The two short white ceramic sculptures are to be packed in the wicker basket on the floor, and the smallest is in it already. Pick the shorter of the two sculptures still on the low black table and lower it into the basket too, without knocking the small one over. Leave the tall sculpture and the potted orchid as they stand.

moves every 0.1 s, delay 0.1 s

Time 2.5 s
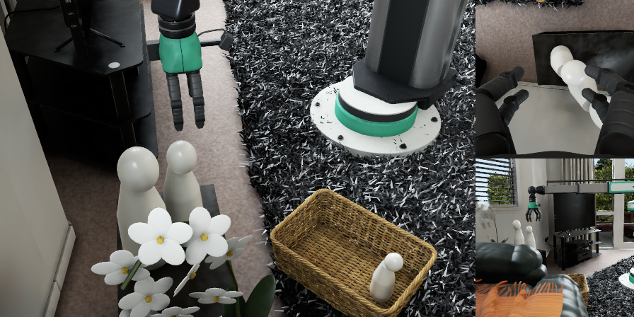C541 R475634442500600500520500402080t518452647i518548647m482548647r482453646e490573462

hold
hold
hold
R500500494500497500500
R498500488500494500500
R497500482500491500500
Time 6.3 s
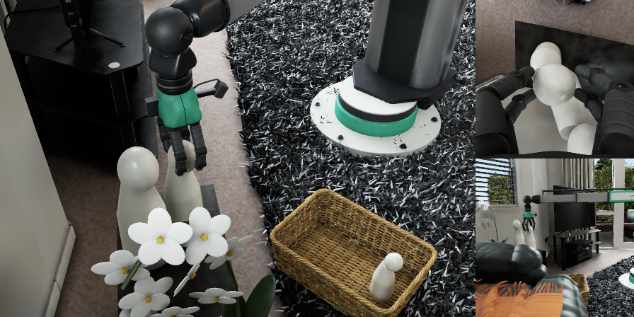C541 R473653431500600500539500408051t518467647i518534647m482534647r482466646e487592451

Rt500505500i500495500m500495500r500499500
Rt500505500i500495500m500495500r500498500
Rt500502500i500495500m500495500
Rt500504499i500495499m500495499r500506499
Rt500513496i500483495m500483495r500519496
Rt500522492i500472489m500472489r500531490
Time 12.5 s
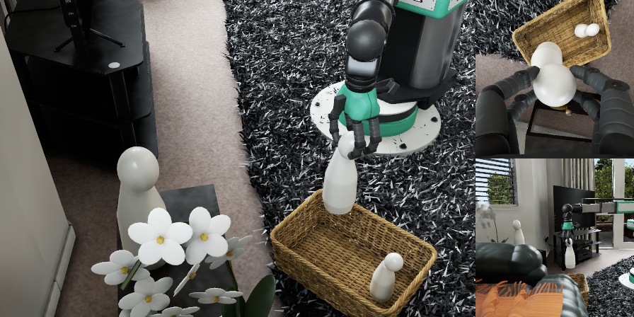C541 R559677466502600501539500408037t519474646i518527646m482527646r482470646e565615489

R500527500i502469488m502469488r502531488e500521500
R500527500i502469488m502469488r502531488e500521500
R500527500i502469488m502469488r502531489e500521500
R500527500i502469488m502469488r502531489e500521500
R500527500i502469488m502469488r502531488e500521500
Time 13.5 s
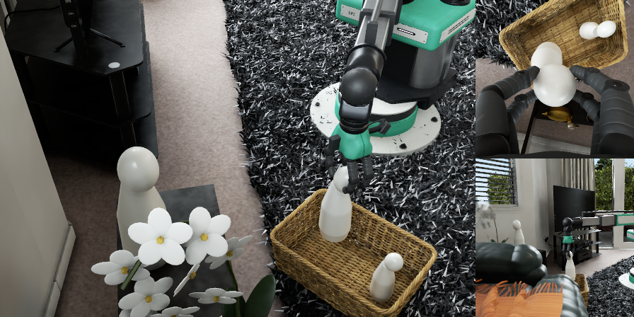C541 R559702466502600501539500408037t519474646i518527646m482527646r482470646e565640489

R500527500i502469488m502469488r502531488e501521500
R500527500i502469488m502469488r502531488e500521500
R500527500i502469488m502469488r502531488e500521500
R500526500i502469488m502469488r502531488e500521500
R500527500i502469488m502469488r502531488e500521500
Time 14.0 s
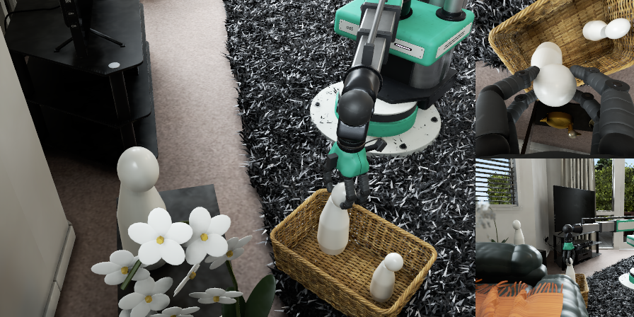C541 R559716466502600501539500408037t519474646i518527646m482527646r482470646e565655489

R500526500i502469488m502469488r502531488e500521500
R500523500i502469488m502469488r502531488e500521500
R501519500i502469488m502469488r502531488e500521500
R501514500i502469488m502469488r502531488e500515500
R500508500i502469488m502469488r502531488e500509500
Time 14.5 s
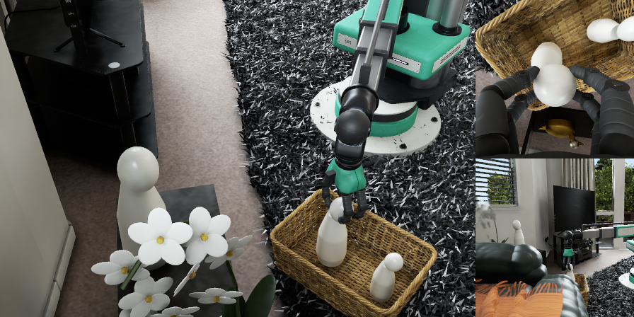C541 R559727466502600501539500408037t519474646i518527646m482527646r482470646e565664489

R500504500i502469488m502469488r502531488e500505500
Ri502469488m502469488r502531488e500502501
Ri503469488m503469488r503531488
Ri503469488m503469488r503531488
Ri503469488m503469488r503531488
Ri503469488m503469488r503531488
Ri503469488m503469488r503531488
Ri503469488m503469488r503531488
R500501500i503469488m503469488r503531488
R500502500i503469488m503469488r503531488
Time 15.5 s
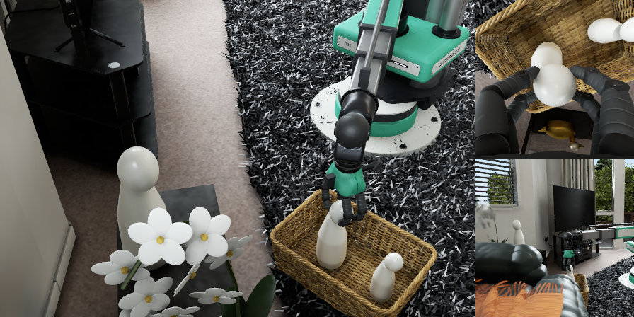C541 R559728466502600501539500408037t519474646i518527646m482527646r482470646e566667489

R500503500i503469488m503469488r503531488
R500503500i503469488m503469488r503531488
R500503500i503469488m503469488r503531488
R500504500i503469488m503469488r503531488e500505501
R500505500i503469488m503469488r503531488e500506501
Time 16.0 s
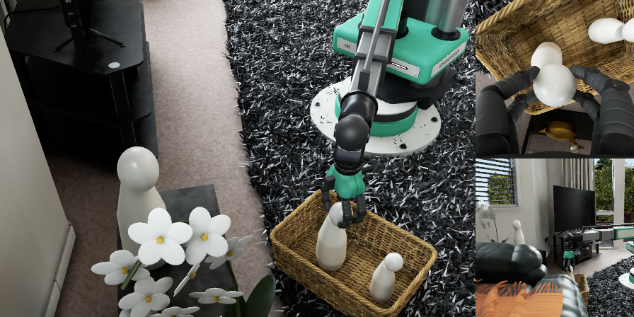C541 R559730466502600501539500408037t519474646i518527646m482527646r482470646e566668489

R500505500i503469488m503469488r503531488e500506501
R500498500i503469488m503469488r503531488e500500500
Re500498501
hold
hold
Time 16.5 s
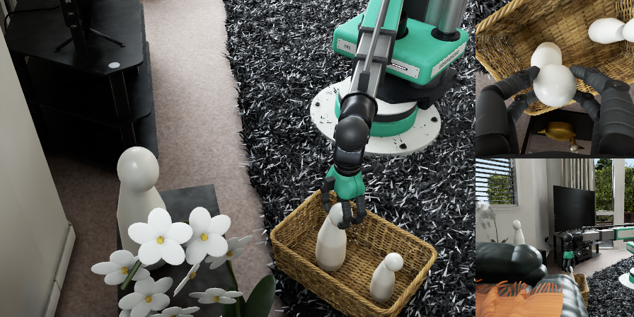C541 R559730466502600501539500408037t519474646i518527646m482527646r482470645e566669489

R500500500
R500501500t500519494i500473490m500473490r500527491
Rt500508498i500488497m500488497r500512498
Rt500499500i500501500m500501500r500499500
Rt499498500i500502500m500502500r500499500
Rt499497500i500502500m500503500r500498500
Rt500497500i500503500m500503500r500497500
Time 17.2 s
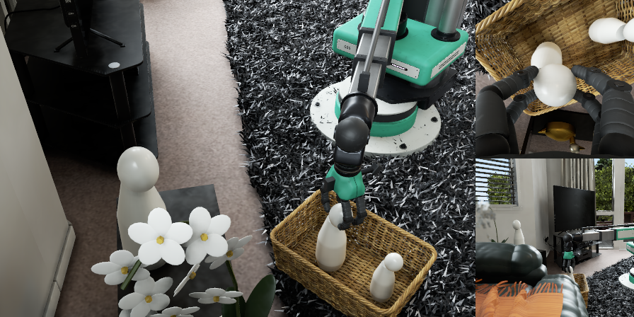C541 R559731466502600501539500408043t519471646i518530646m482530646r482468646e566669489

Rt500489500i500511500m500511500r500489500
Rt500481500i500520500m500521500r500481500
Rt500476500i500524500m500524500r500476500
Rt500477500i500526500m500525500r500474500
Rt500473500i500525500m500525500r500476500
Rt500482501i500518500
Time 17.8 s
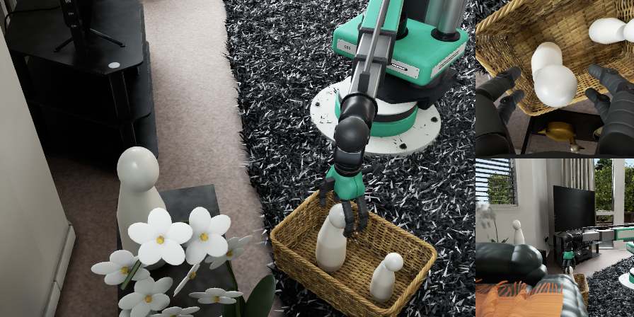C541 R559731466502600501539500408096t519444646i518556647m482557647r482442647e566669489

hold
Rt500498500
hold
hold
R500499500
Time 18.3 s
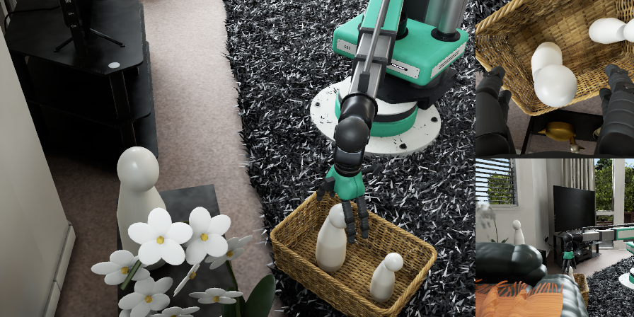C541 R559731466502600501539500408126t519426647i518575647m482574647r482426646e566669489

R500495500e500495500
R500487500e500488500
R500480500e500481500
R500475500e500478500
R500471500e499478500
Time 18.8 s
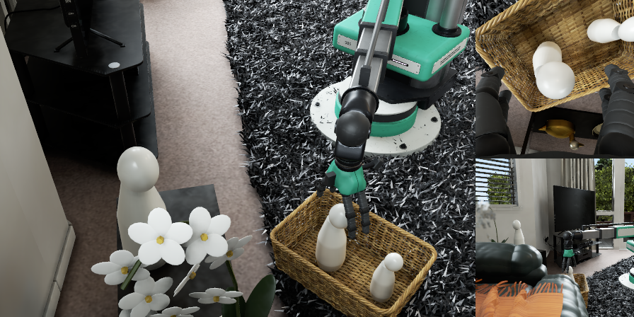C541 R559726466502600501539500408126t519425647i518574647m482574647r482426647e566664489

R500473500e500479500
R500473500e500479500
R500473500e500479501
R500472500e500479501
R500472500e500479501
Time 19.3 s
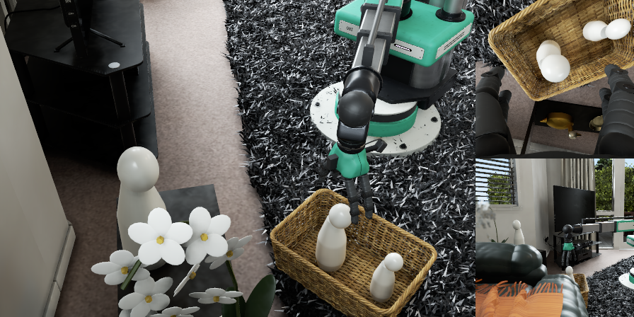C541 R559713466502600501539500408126t519425647i518574647m482574647r482426647e566651489

R500473500e500479501
R500475500e500479501
R500482500e500482501
R500491500e500491501
hold
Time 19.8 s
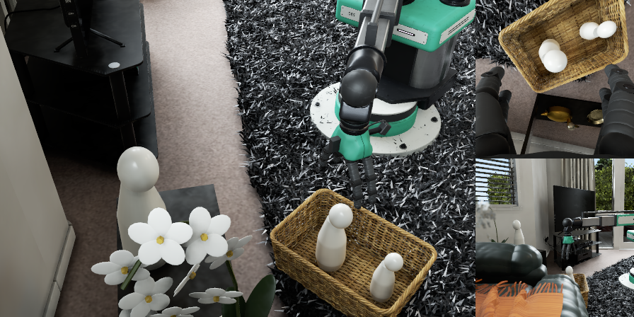C541 R559701466502600501539500408126t519425647i518574647m482574647r482426646e566639489

hold
hold
hold
hold
hold
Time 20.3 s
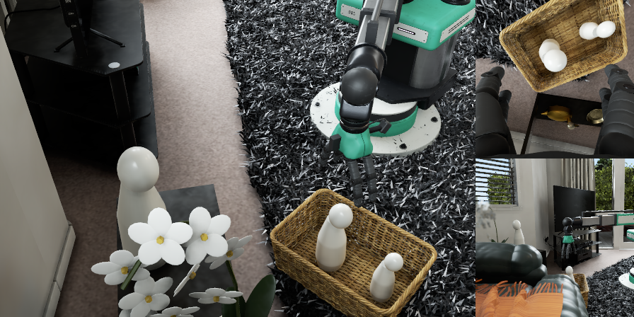C541 R559701466502600501539500408126t519425647i518574647m482574647r482426647e566639489

hold
hold
hold
hold
hold
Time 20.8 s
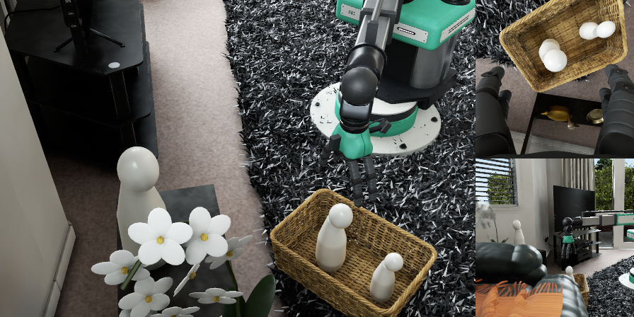C541 R559701466502600501539500408126t519425647i518574647m482574647r482426647e566639489

done
